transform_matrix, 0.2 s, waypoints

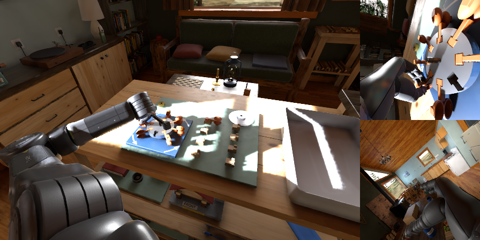R 362 -353 601, 100 3 -9, 5 -97 23, 96, tips 15 -12 123, 21 106 124, 4 106 125, -13 107 122, -28 104 102. L 320 615 61, -23 50 -83, -90 -44 -1, 8, tips 15 -35 124, 23 -58 125, 7 -58 125, -10 -43 56, -22 -41 51. Base. Head 49 38. Camera 73 66 534, 49 59 -64, 75 -66 -4
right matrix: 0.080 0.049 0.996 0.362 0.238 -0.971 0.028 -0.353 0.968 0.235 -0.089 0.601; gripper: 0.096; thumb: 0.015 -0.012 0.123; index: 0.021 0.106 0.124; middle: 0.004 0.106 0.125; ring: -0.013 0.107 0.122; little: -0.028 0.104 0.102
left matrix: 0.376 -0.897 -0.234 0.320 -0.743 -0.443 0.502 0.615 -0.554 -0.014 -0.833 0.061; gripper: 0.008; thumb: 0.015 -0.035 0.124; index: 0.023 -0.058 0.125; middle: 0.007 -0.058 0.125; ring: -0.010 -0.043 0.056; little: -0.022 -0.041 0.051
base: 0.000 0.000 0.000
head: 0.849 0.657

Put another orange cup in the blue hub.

right matrix: 0.081 0.049 0.996 0.362 0.237 -0.971 0.028 -0.353 0.968 0.234 -0.090 0.601
left matrix: 0.375 -0.897 -0.234 0.320 -0.743 -0.442 0.502 0.615 -0.554 -0.014 -0.833 0.061; gripper: 0.000; thumb: 0.016 -0.044 0.122; index: 0.022 -0.054 0.124; middle: 0.006 -0.053 0.123; ring: -0.010 -0.042 0.056; little: -0.021 -0.041 0.051
head: 0.847 0.657
